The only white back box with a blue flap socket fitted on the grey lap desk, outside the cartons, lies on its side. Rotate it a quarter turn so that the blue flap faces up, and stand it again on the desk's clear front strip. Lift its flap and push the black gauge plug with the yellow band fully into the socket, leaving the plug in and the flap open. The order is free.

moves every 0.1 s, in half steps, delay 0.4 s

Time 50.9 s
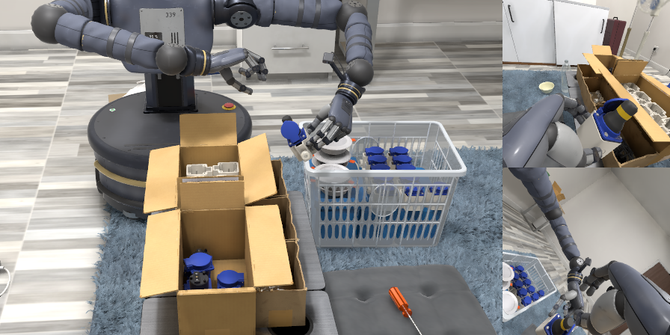C530 R500666637566575503566440545030t515524624i524569625m506569625r490540566l478539560e379633643 L537702629431571488487504599046t517483624i524422625m507422625r490457556l478458551e574657736

R490496497 L504518482499500508500e493544493
R490494499 L504516484499500508500
R484490498 L508528473498500516500
R478486497 L512550455498500528500
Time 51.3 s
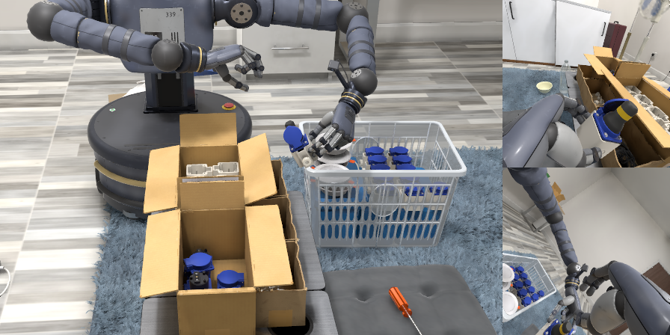C530 R498664637566575503566440545030t515524624i524569625m506569625r490540566l478539560e377632643 L538705626427567487487504599046t516483624i524422625m507422625r490457556l478458551e573664733

R484490498 L511564449497500536500
R492498499 L506564452495500538500
L502564458495500536500
L499566462496500534500
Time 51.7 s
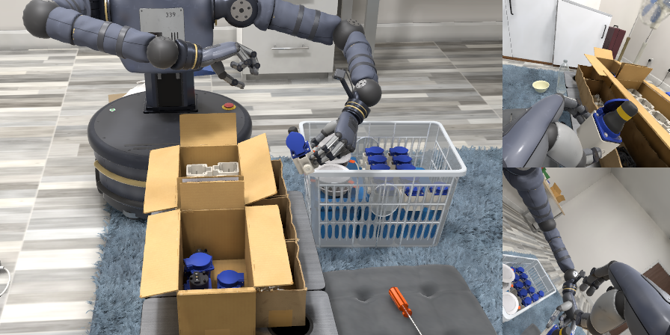C530 R495662636566575503566440545030t515524624i524569625m506569625r490540566l478539560e373629644 L539710620420558487487504599046t516483624i524422625m507422625r490457556l478458551e568680727

R500502498 L492566471497500526500
L486564484498500514500
L487554492
L490544497502498500500
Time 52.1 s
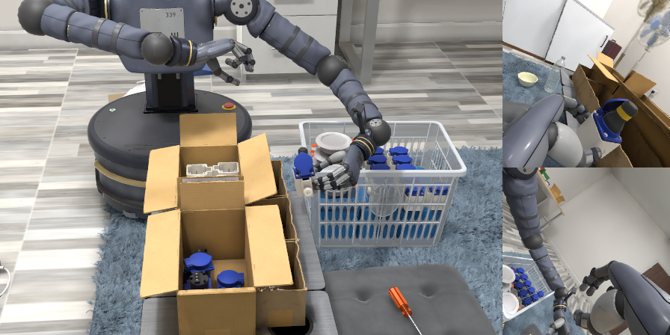C530 R493660636566575503566440545030t515524624i524569625m506569625r490540566l478539560e372629644 L540723610407533486486504599046t516483624i524422625m507422625r490457556l478458551e555699712

L494530499
L498520500
L500512498
hold
